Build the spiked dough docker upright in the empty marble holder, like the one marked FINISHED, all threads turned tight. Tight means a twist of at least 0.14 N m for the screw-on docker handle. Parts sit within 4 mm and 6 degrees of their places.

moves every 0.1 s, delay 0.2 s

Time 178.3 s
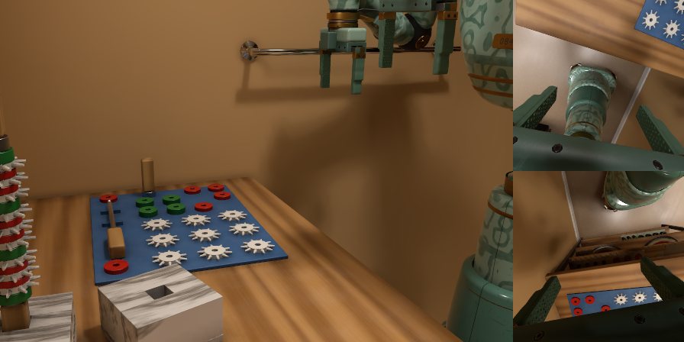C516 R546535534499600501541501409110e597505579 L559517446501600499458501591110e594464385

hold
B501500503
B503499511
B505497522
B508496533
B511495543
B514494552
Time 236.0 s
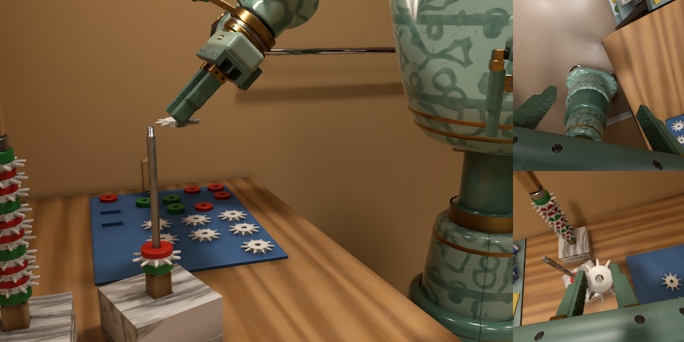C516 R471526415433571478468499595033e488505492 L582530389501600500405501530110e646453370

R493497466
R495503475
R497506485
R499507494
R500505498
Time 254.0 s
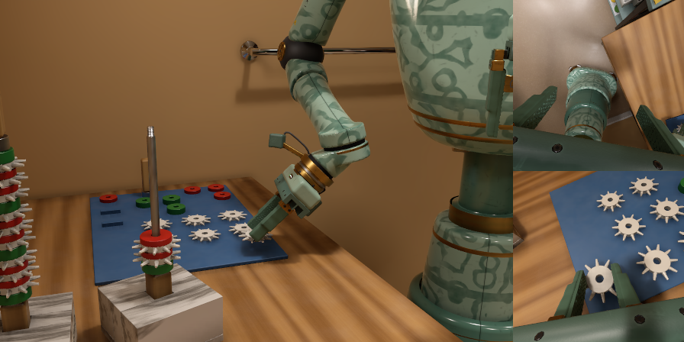C516 R497586457430571494491500600035e524516525 L582530389501600500405501530110e646453370

R485457470500495500500e482500488
R485458470500495500500e482500485
R484458469500495501500e481500482
R485458469500495501500
R485458470500495500500
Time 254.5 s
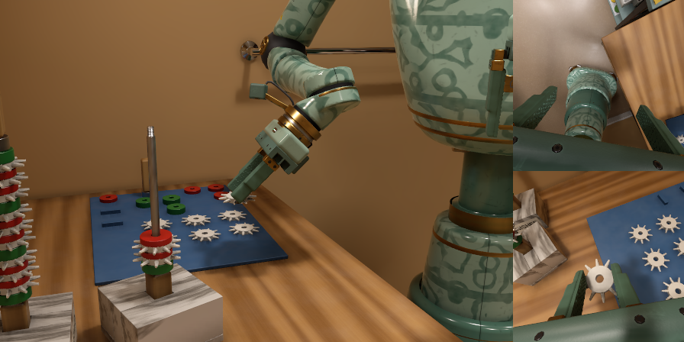C516 R488560440430571487482500598035e512515518 L582530389501600500405501530110e646453370

R485458470500495500500
R485458470500495500500e475495471
R485458470500495500500e472492468
R485459469500495500500e474490467
R485460469500495500500e477489466
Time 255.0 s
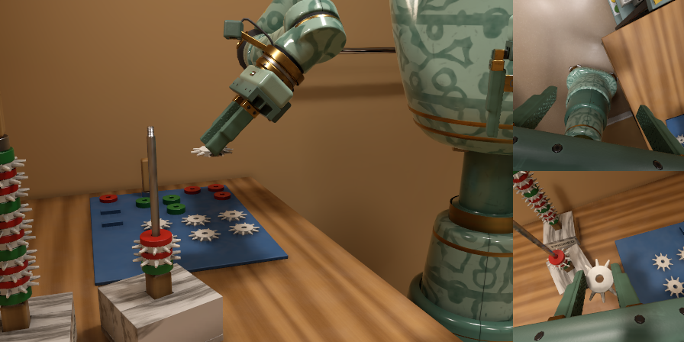C516 R480537424432571481473499596035e499513503 L582530389501600500405501530110e646453370

R484467468500496500500e483491467
R484477466499497500500e490495467
R483487464499498500500
R484496466
R488502474
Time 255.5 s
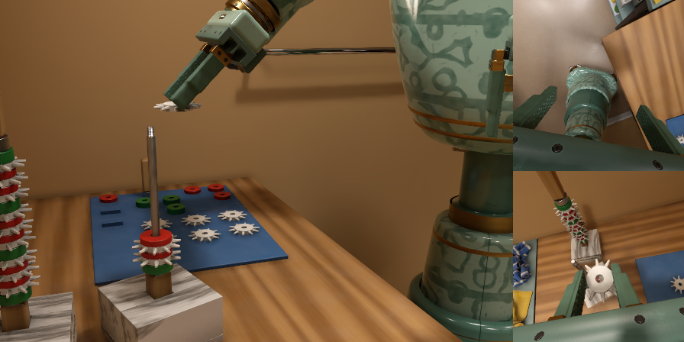C516 R471522406434571477467499594035e491509484 L582530389501600500405501530110e646453370

R492506483
R496506492
R499505498
hold
hold
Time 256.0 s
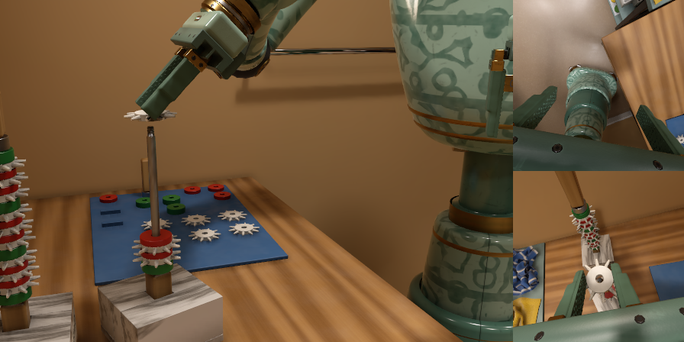C516 R466524397434571477467500594035e495512477 L582530389501600500405501530110e646453370

hold
hold
hold
R501501501
hold
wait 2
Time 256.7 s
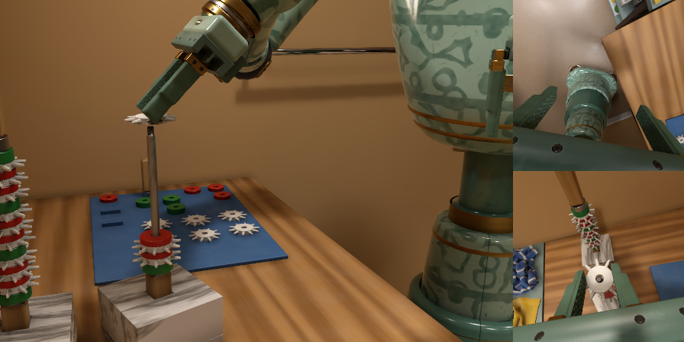C516 R467525397434571477467500594035e495512477 L582530389501600500405501530110e646453370

hold
R500500499
R500502498
R500505498
R500509499
R500514501
R500523501e510509507
R500533500e514511508
